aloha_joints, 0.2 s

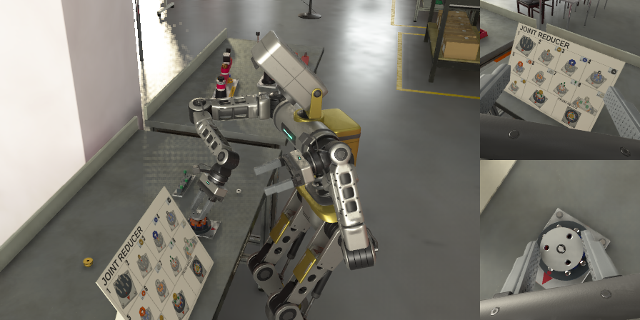R joints 87 18 -101 115 -132 80 92, 434 11 892, 55 11 -83, 20 -98 0, 49. L joints 17 59 53 142 -101 96 18, 341 358 1210, 95 -11 -29, -14 -98 -10, 110. Torso joints 383. Base. Camera 791 1441 1951, -29 -82 -50, -95 32 2
[0.298, 1.028, 0.917, 2.480, -1.755, 1.678, 0.315, 1.00, 1.517, 0.317, -1.765, 2.004, -2.308, 1.391, 1.610, 0.44, 0.383, 0.000, 0.000, 0.000]

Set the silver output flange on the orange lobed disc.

[0.298, 1.028, 0.918, 2.480, -1.755, 1.678, 0.315, 1.00, 1.505, 0.315, -1.774, 1.999, -2.325, 1.384, 1.614, 0.39, 0.383, 0.000, 0.000, 0.000]
